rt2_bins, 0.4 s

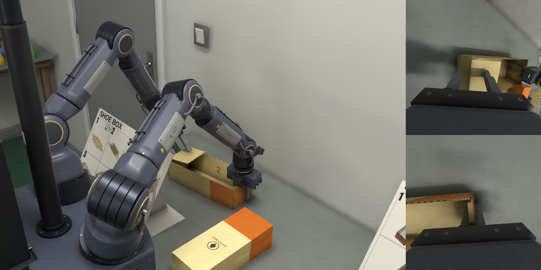R 605 -74 20, 16 3 -99, 21 -98 0, 6. L 546 203 97, 27 -44 -85, 19 -85 50, 50. Base. Camera -291 -912 947, 56 67 -49, 77 -64 1

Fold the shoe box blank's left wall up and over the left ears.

0 128 128 128 128 128 128 241 128 127 129 128 128 128 140 128 128 128
